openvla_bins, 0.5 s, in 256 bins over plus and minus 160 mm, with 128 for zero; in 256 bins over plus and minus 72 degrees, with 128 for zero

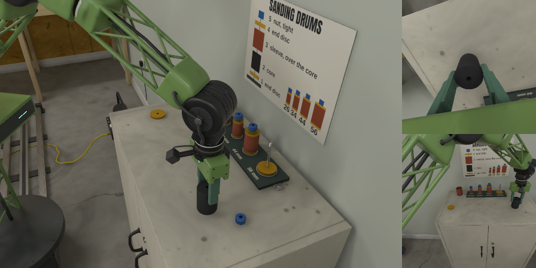R 16 143 796, -1 81 59, -40 -54 74, 50. Base. Camera 656, 1 -81 -59

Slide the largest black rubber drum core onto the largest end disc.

186 62 143 128 128 128 105 128 128 128
